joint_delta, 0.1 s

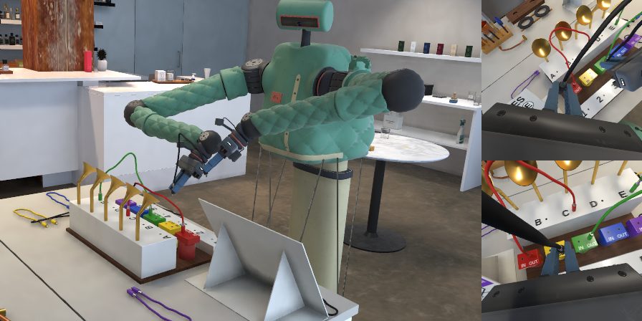R joints 67 35 -92 127 -156 96 -83, 652 -33 218, 66 -8 -74, -10 -99 2, 12. L joints 105 54 -121 138 -147 52 -129, 644 135 330, 63 -33 -70, -70 -63 -34, 13. Torso joints 791. Base. Camera 1687 1411 780, -66 -71 -25, -74 67 6

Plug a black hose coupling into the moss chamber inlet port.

R484535494492476475515488 L463455509486452513542488 T502 B500500500
